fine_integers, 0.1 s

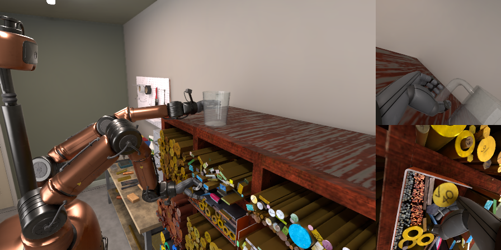R 571 -245 385, 51 -79 -34, 79 28 55, 17, tips 12 25 104, 20 54 105, 5 54 106, -8 34 56. L 773 -68 722, 72 -69 5, -69 -72 2, 26, tips 13 -20 105, 18 -59 105, 3 -59 105, -10 -59 102. Camera 126 -869 874, 49 83 -25, 86 -51 0
57100,-24463,38542,13926,13280,-2561,1664,1240,2485,10417,1974,5370,10485,518,5446,10563,-839,3377,5566,77289,-6759,72170,17250,-6775,17970,2623,1261,-1987,10458,1763,-5859,10519,344,-5880,10539,-1048,-5916,10228

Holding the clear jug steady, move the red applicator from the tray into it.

57112,-24488,38550,13927,13278,-2559,1707,1213,2491,10436,1972,5377,10484,515,5439,10566,-841,3376,5576,77250,-6926,72206,17247,-6773,17970,2643,1272,-1951,10464,1761,-5800,10568,344,-5889,10543,-1051,-5909,10231
